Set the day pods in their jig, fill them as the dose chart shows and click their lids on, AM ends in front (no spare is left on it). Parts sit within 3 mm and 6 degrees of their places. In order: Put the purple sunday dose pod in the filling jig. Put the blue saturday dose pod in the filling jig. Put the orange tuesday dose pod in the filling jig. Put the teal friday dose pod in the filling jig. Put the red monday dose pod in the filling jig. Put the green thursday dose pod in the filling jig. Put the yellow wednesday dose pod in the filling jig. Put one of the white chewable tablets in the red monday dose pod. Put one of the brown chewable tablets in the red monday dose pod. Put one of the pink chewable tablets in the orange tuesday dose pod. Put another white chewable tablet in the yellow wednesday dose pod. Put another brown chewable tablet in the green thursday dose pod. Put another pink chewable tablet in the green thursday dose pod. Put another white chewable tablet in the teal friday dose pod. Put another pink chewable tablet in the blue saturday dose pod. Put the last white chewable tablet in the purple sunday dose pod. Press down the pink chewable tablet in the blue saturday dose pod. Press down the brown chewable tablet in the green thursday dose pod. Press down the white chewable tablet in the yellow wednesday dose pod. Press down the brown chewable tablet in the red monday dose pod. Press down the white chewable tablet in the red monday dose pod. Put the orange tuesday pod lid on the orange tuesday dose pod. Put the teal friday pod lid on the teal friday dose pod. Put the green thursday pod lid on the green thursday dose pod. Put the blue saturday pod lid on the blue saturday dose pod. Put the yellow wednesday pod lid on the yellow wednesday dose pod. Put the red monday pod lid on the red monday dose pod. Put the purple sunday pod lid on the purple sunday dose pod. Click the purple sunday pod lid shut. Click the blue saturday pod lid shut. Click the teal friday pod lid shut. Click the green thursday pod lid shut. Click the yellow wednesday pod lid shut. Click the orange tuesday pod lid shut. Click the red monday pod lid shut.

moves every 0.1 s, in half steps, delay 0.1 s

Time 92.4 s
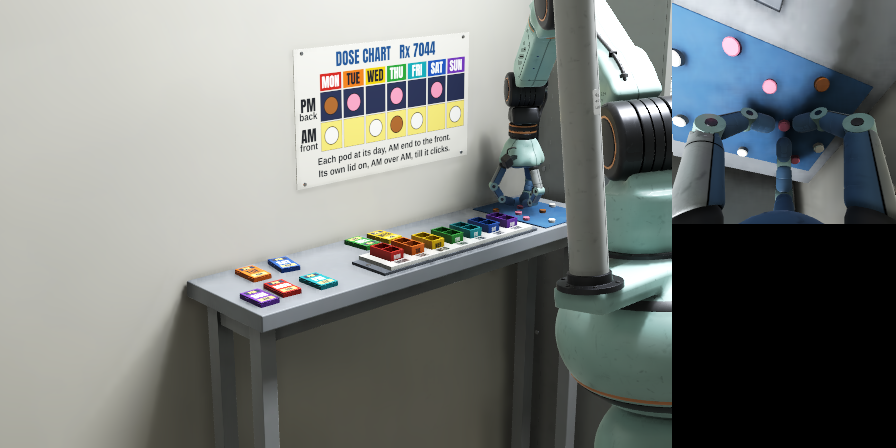C516 R597639762500600500452500588023t500481632i517509632m483510632e602526692

R500504498500500500500
hold
Rt500505500i496498500m504498500
hold
Ri496498500m504498500
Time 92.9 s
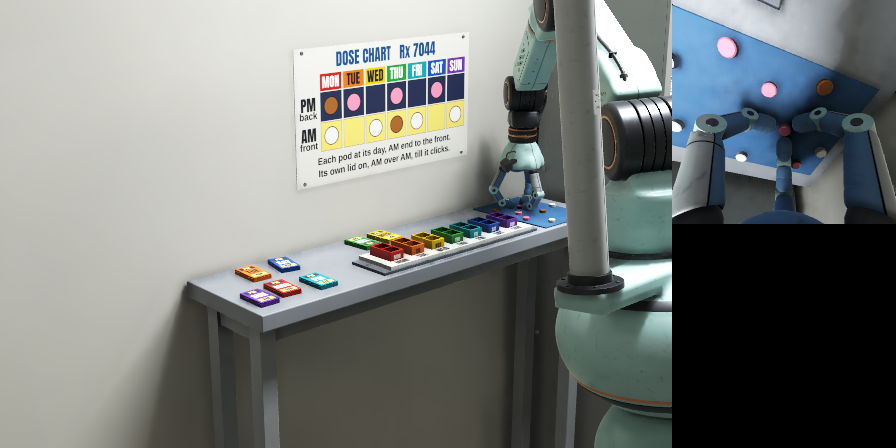C516 R597639762500600500452500588017t500484632i515508632m486508632e602526692

Rt500504500i496498500m504497500
Ri496498500m504497500
Rt500504500i496498500m504497500
Rt500499500i499500500m501500500
R500500500t500501499i497499498m503499498
R500498500t500502498i495498496m505498496
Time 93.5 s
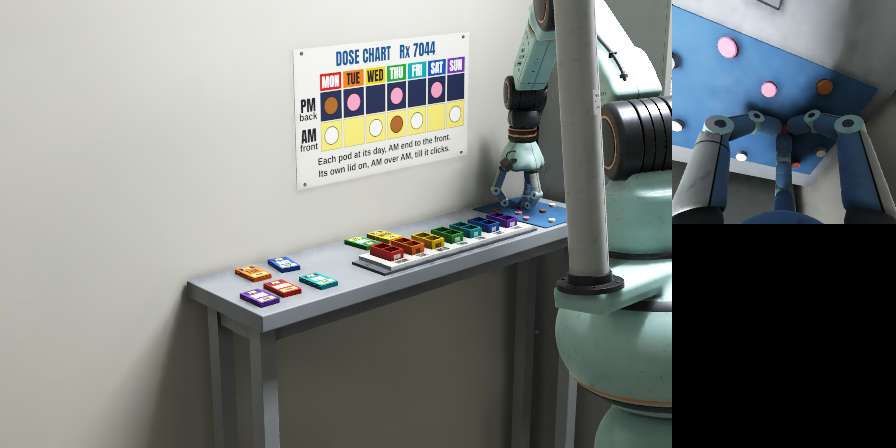C516 R597639762500600500452500588010t500487633i512506633m489506633e602526692

R500486500
R498474500t500503498m504497497
R490464497t500504498i495497497m505497497
R479462491
R461472477t500505497i494496496m506496496
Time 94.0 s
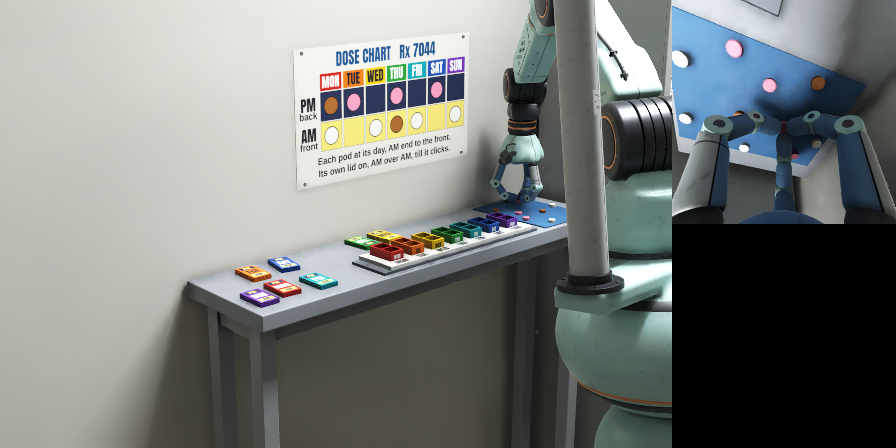C516 R596633762500600500452500588008t500487632i511506632m490506632e601521689

R447490460
R431500445
R420500433
R416500430
R415500428
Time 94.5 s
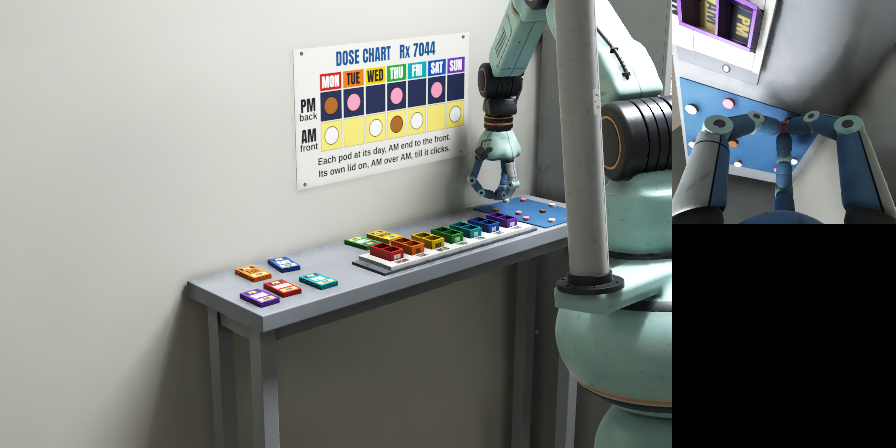C516 R578631748501600501452500588008t500487632i511506632m490506632e591513681

R414500430
R414498430
R415500428
R413500426
R413500428
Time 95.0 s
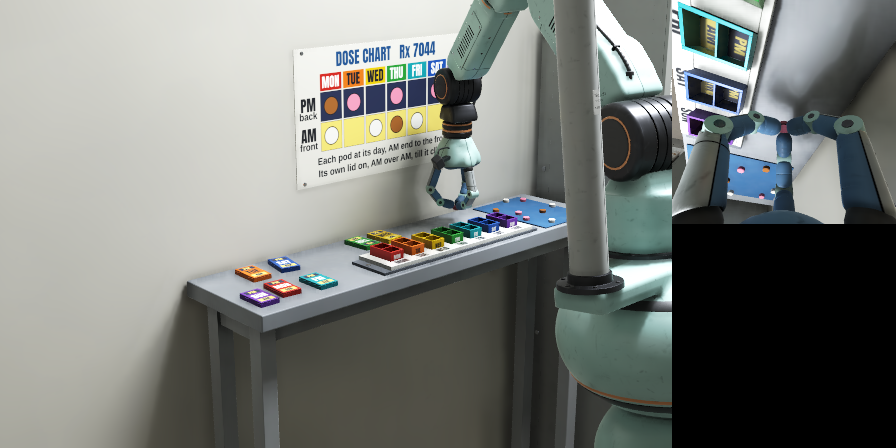C516 R555631729501600501452500588008t500487632i511506632m490506632e580508671

R413500428
R413500428
R413500428
R423500427
R437500424
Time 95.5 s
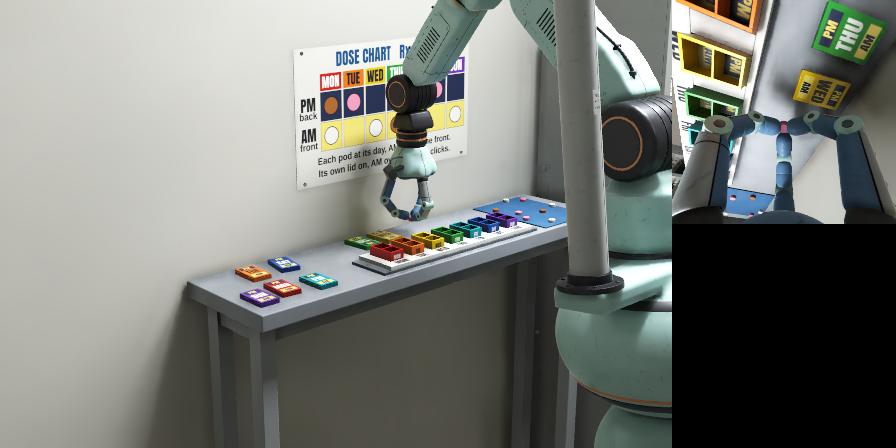C516 R531631710501600501452500588008t500487632i511506632m490506632e569507662

R465500422
R491500421
R517500431
R528500446498500502500
R525504462
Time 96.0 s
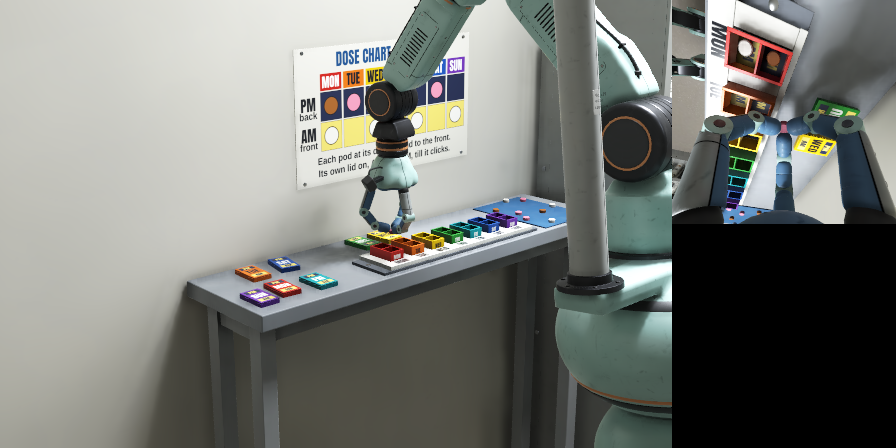C516 R527631690501600501452500588008t500487632i511506632m490506632e569501653

R515506481
R506510494
R502510498t500506496i495495496m506495496
R500506500
hold
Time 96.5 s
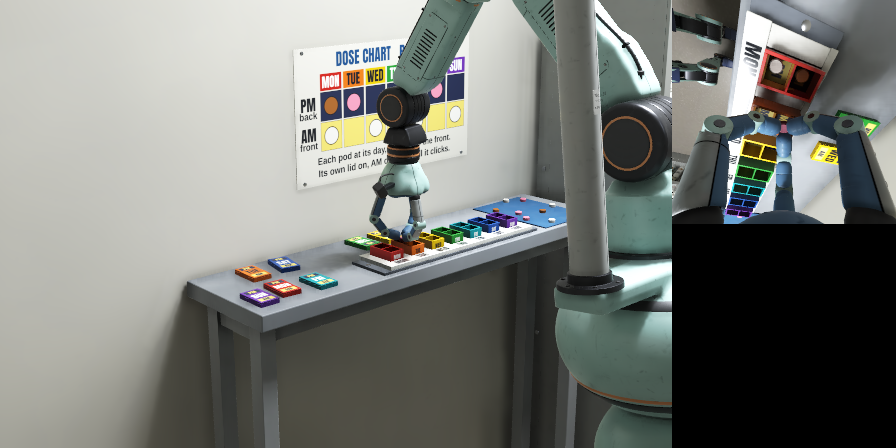C516 R530633686500600500452500588008t500487632i511506632m490506632e569501653

hold
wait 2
R500502500
R498502500t500505497i496497498m504496497
Rt500502499i499499499m501499499
Rt500499500i501501500m499501500
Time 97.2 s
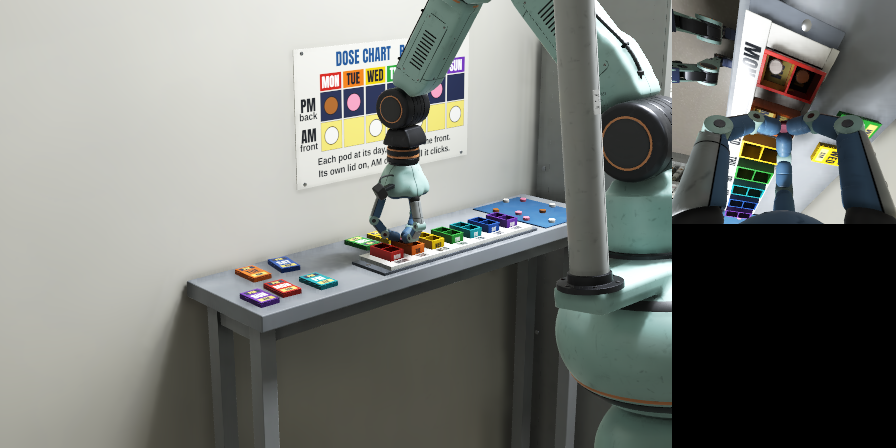C516 R529633686500600500452500588008t500488632i511506632m490506633e569501653

Rt500496500i503502500m497502500
Rt500494500i505503500m495503500
Rt500494500i505503500m494504500
Rm495503500
hold
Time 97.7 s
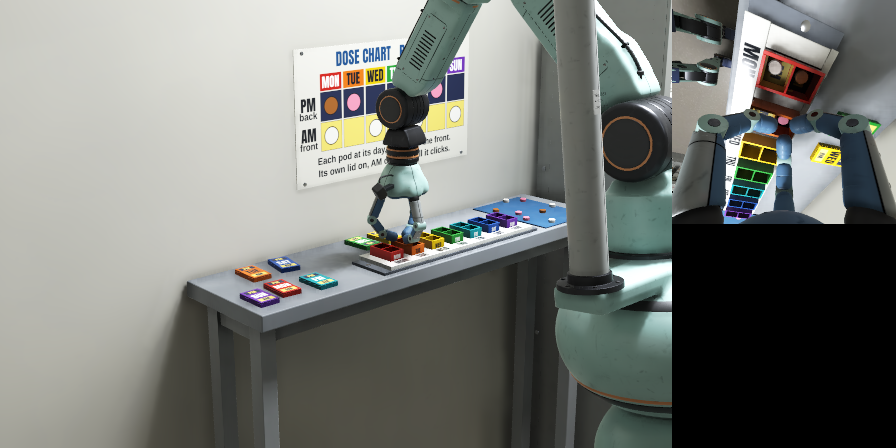C516 R529633686500600500452500588019t500482632i515509632m485509632e569501653

R502498500
R508490505
R515482509
R531486520
R550492533
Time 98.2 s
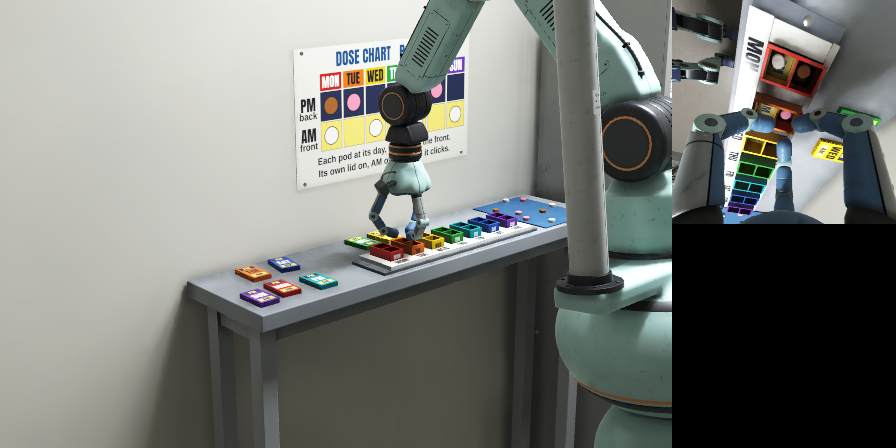C516 R532631687500600500452500588023t500481632i516509632m483510633e572499653

R567498545
R581500551502500500500
R586500556
R588500556
R584500556
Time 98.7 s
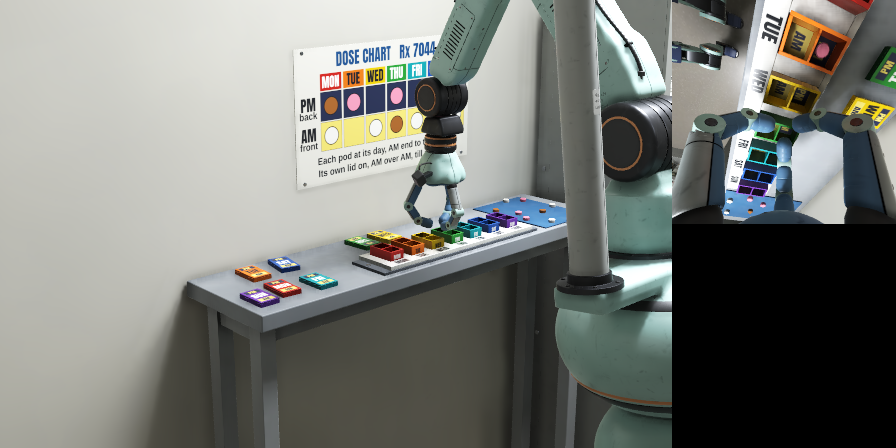C516 R552630700499600500452499588023t500481632i516509632m483510633e582497658

R586500556
R586500556
R588500558
R588500558
R585500554
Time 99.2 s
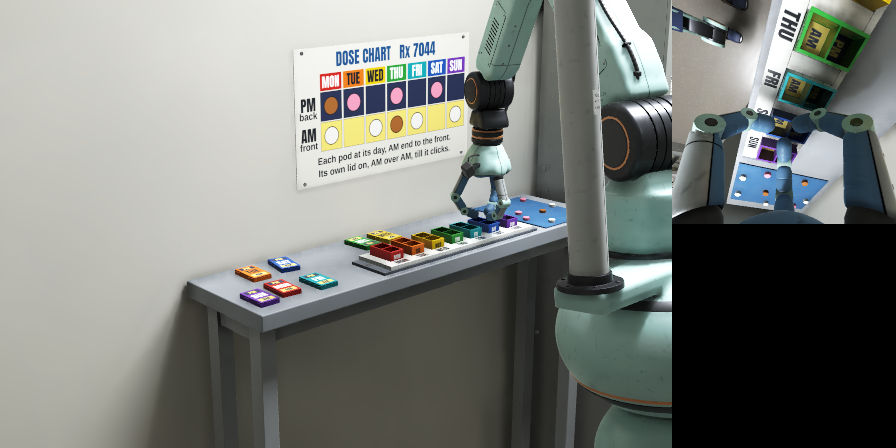C516 R576630715499600500452499588023t500481632i516509632m483510633e592499666

R587500554500498498500
R586500556
R584500556
R581502551
R563504540
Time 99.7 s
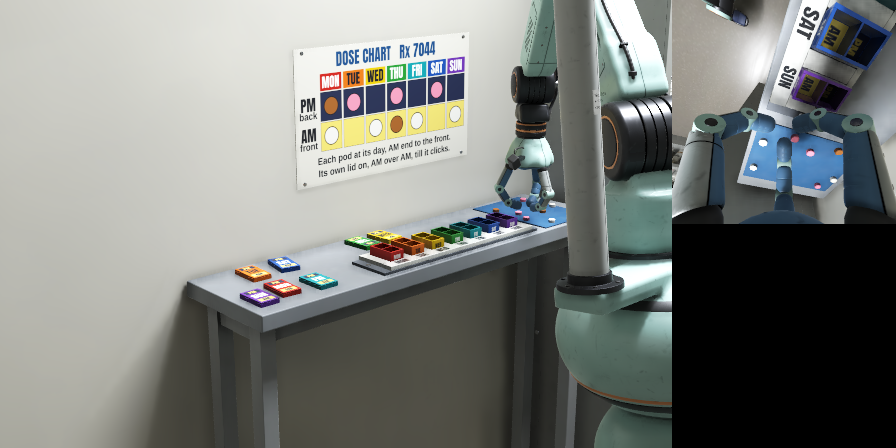C516 R599630730499600500451500587023t500481632i516509632m483510633e603503674

R546508529
R527514518
R511516509
R504510502
hold
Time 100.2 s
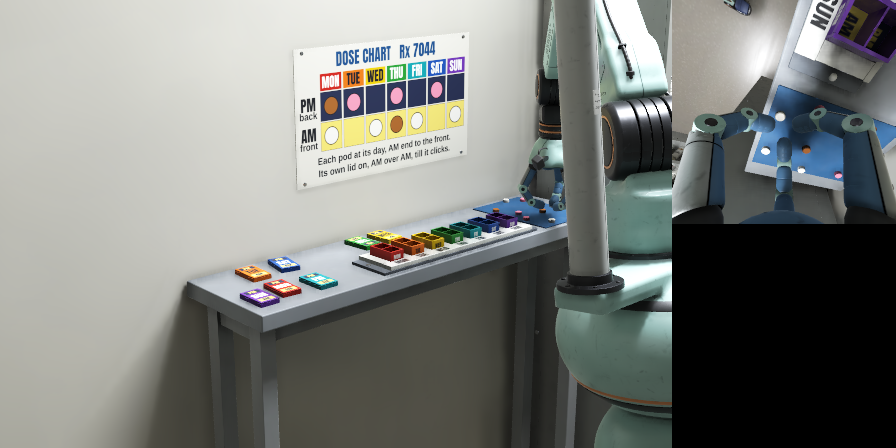C516 R608633735499600500451500587023t500481632i516509632m483510633e606506678

hold
hold
R502506498
R504514494
R504522494500502498500
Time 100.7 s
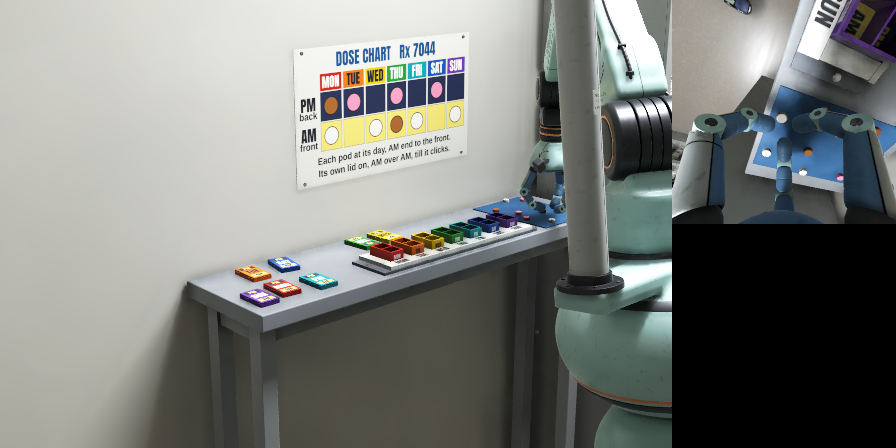C516 R608635735500600500451500587023t500481632i516509632m483510633e606506678

R502526498
R500522500500500500500
R500514500
R500506500
hold
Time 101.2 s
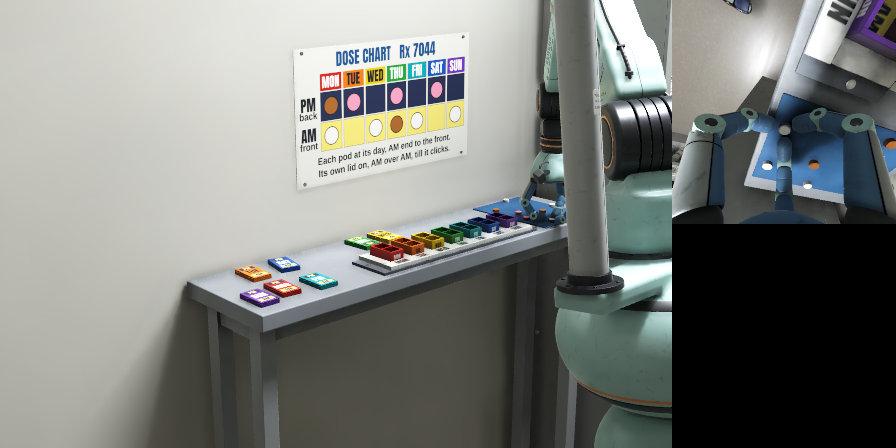C516 R609639734500600500451500587023t500481632i516509632m483510633e606509680

R500500500
Rt500505500i496498500m504497500
hold
Rt500505500m504497500
Rt500504500i496498500m504497500
Rt500504500i496498500m504498500
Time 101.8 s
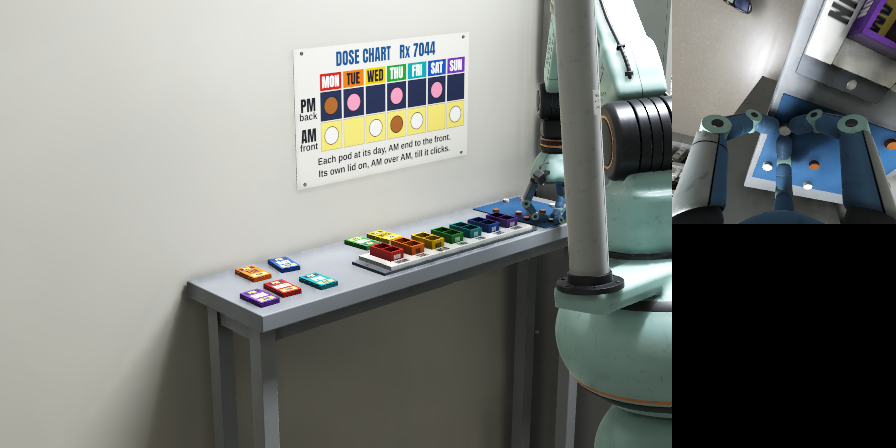C516 R609639734500600500451500587013t500486632i513507632m487507633e606509680

Rt500504500i496498500m505498500
Rt500499500i499500500m501500499
Rt500501498i497498497m504498497
R500500500t500502498i495497496m505497496
R500492500t500503498
R500482500
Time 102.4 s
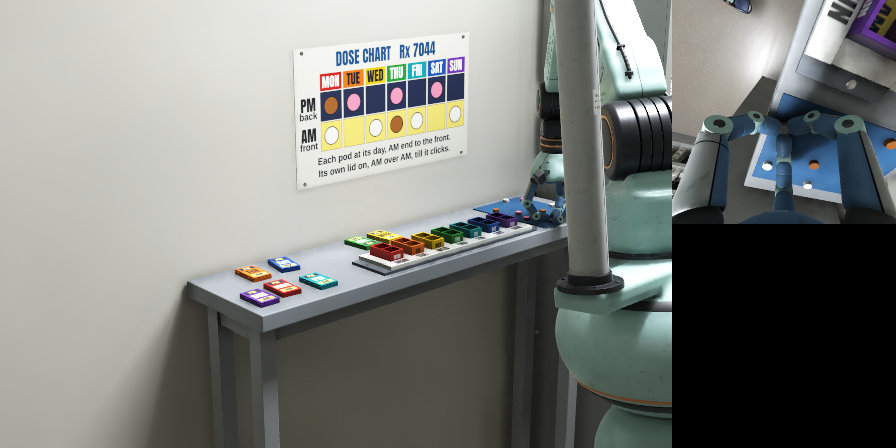C516 R609639734500600500451500587009t500488632i511506632m490506632e606509680

R498468502t500504498
R493462508i494497497m505497497
R479470517t500505497i494496496m506496496
R464484524
R444494524
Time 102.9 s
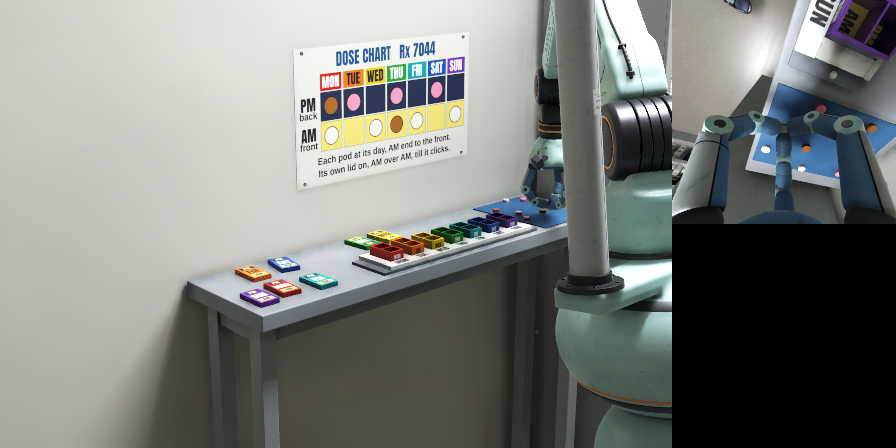C516 R606631737500600500451500587008t500488632i510506632m489506633e604506677

R428498523
R411500516
R399500507
R396500499
R396500489
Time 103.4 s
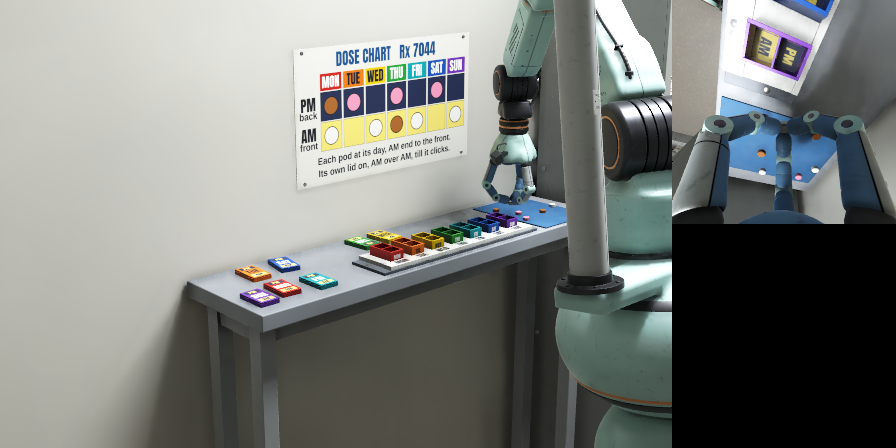C516 R583631741501600500451500587008t500488632i510506632m489506633e593510678

R401500475
R412500464
R421500455
R427500447500500502500
R430500443
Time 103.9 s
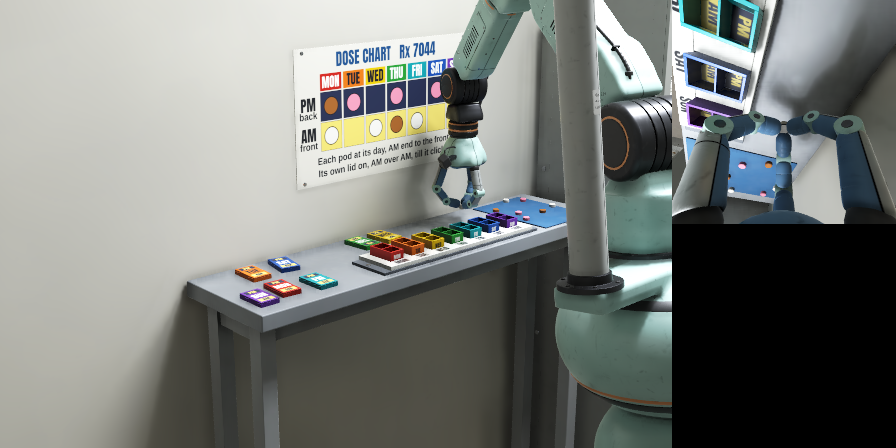C516 R559631733501600500451500587008t500488632i510506632m489506633e582509673

R430500441
R432500441
R432500441
R440500442
R448500440
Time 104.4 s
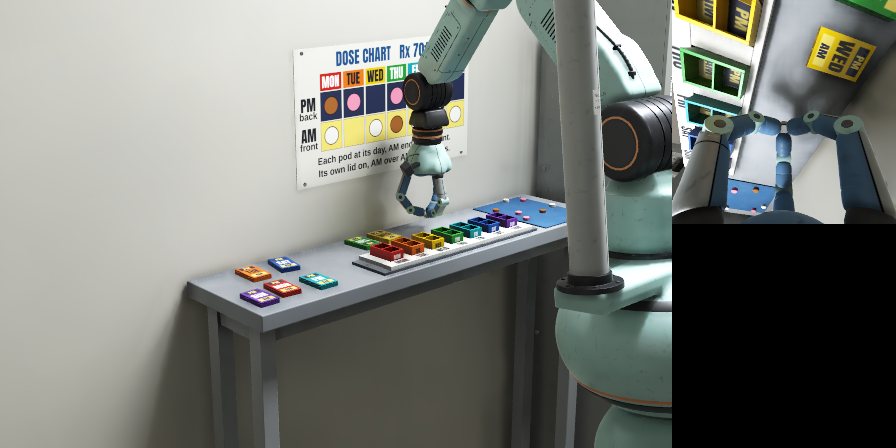C516 R540631717501600501451500587008t500488632i510506632m489506633e574507666

R464500437
R484500437
R506500436
R524500435
R534498444
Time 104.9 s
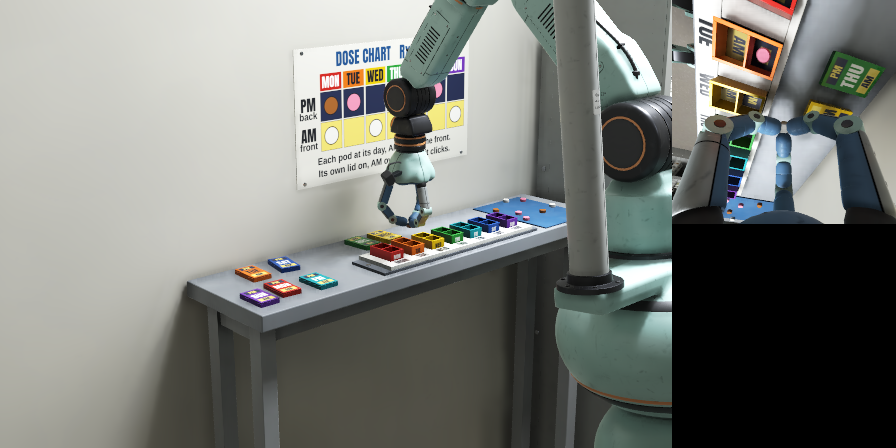C516 R535631700501600501451500587008t500488632i510506632m489506633e573501657

R535498452
R531500462
R524502472
R513506485
R504510494
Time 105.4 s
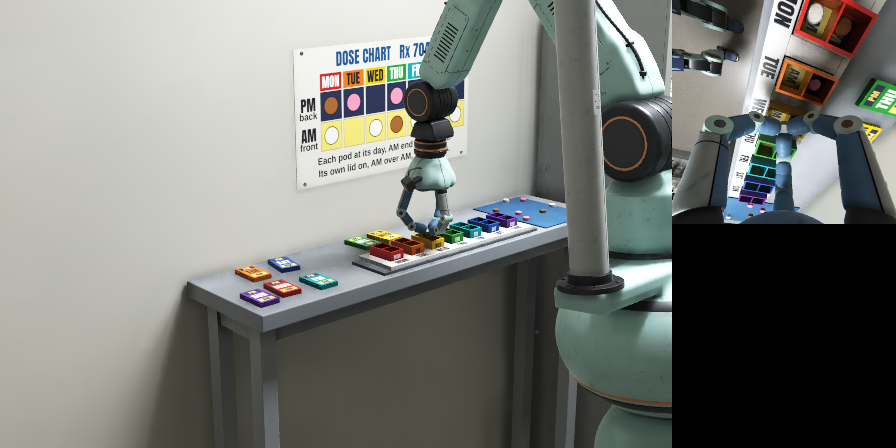C516 R543631689500600501452500587008t500488632i510506632m489506633e576497653

R500510498
R500508500
R500506500
hold
R500500500i494495495
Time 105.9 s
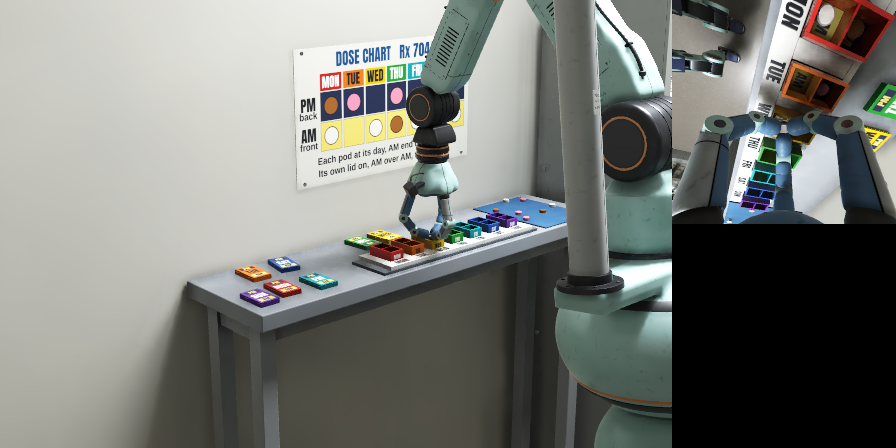C516 R543633689501600500452500587008t500488632i510506632m489506633e575498654

hold
hold
hold
R502498498t500504497i495496496m504496497
Rt500501499i498499499m502499499
Rt500499500i501501500m499501500
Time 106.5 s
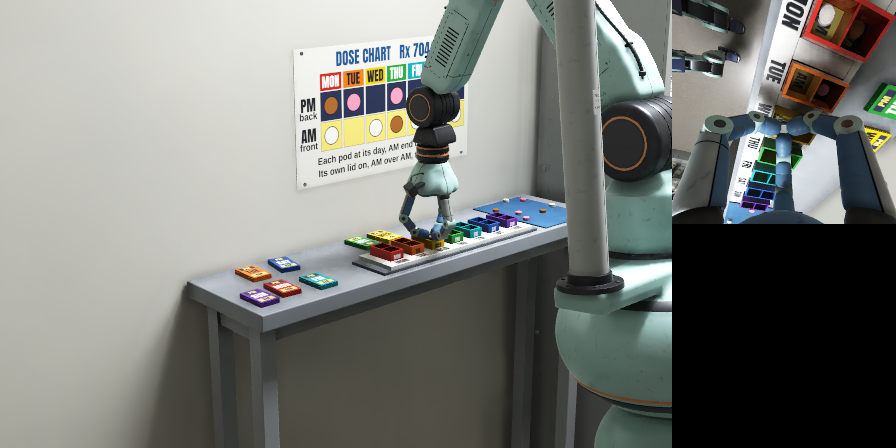C516 R543633689500600500452500587008t500488632i510506632m489505633e575498654

Rt500497500i503502500m497502500
Rt500494500i505503500m495503500
Rt500494500i506503500m494504500
hold
hold
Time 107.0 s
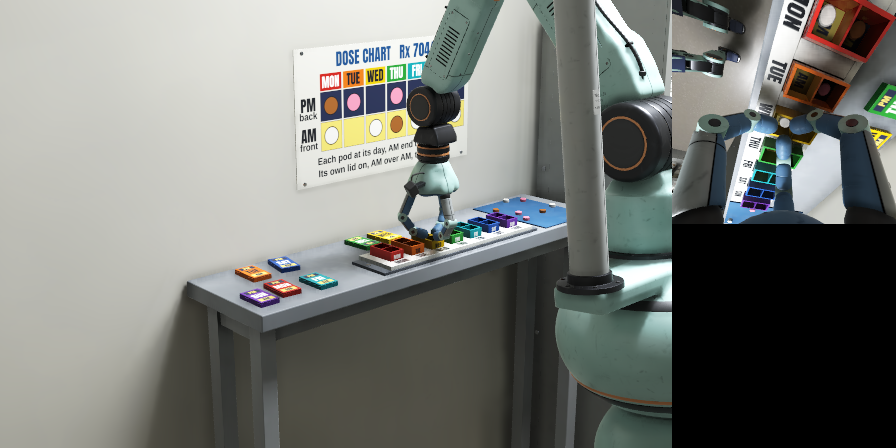C516 R543633689500600500452500587020t500482632i515509632m485509632e575498654

R500498502
R505490508
R511482519
R523484540
R534492560
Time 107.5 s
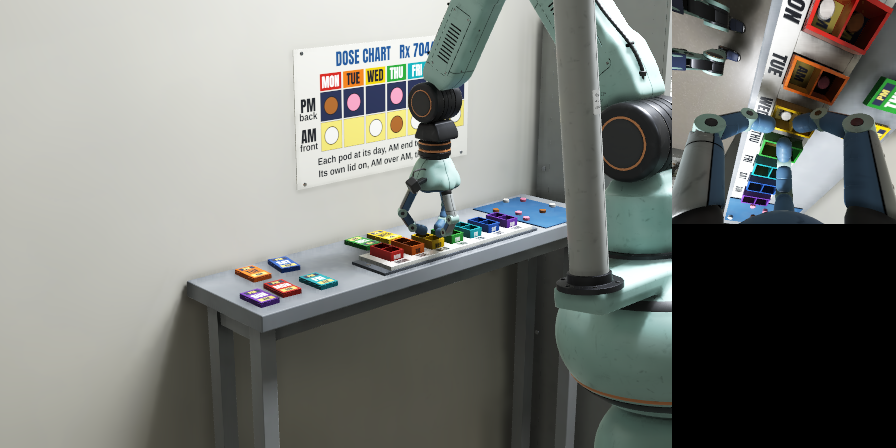C516 R545630691500600500451500587023t500481632i517509632m483510633e578497655

R545500579
R552502592
R558500596
R558500598
R556500596
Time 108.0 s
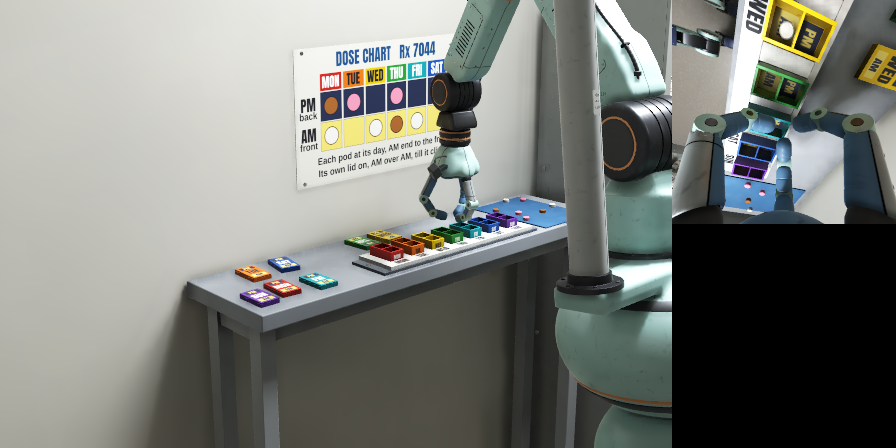C516 R559630714500600500452500587023t500481632i517509632m483510633e584502666

R556500596
R558500598
R556500594
R556500594
R552502590
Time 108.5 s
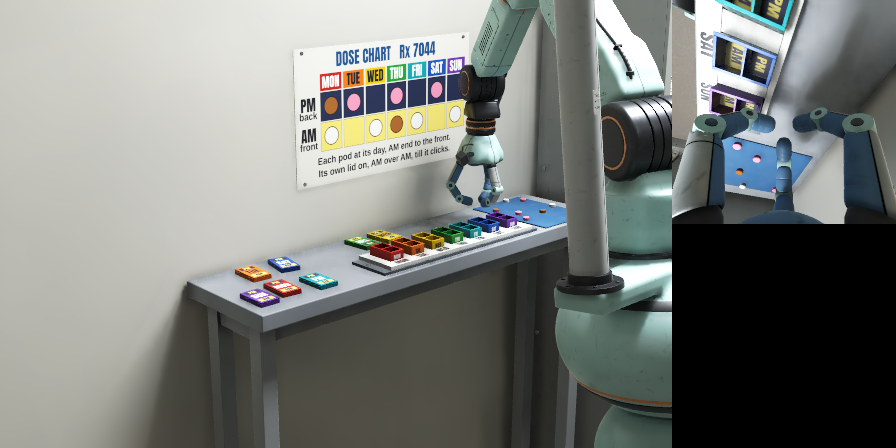C516 R574630740500600499451500587023t500481632i517509632m483510633e591511679

R543504575
R532508558
R520514533
R509516515
R502510504
